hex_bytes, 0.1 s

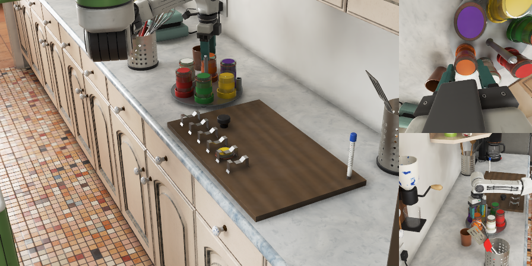R 6 813 2030, 0 100 0, -35 0 -94, 54. Base. Camera 1824, -2 49 87, 100 3 0

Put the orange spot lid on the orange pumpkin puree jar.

80080481180080080086C800800800
